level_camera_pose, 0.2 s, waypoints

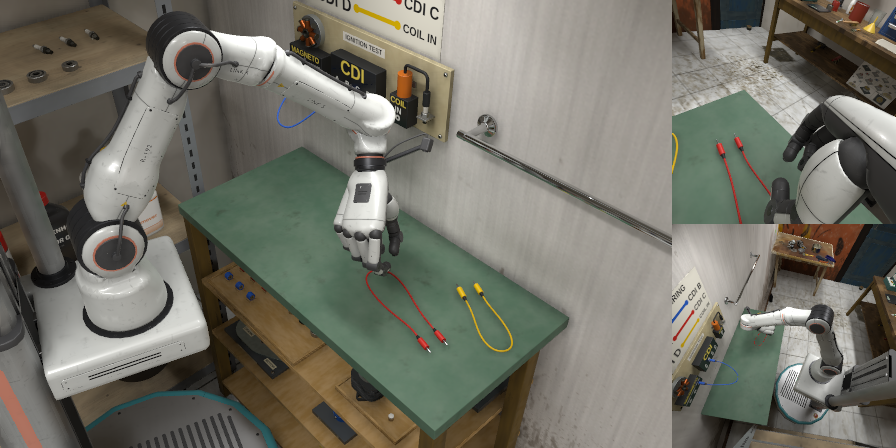R 90 925 1009, 28 96 -8, -39 4 -92, 13, tips 24 42 154, 25 91 157, 9 62 105, -14 57 94, -30 55 84. Base. Camera 1049, -1 63 78, 100 2 0
R523731502528596492461504408013t500500500i500500500m500500500r500500500l500500500 B500500500

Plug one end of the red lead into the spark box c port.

R529741490526596487450502414013i499500500r500500499
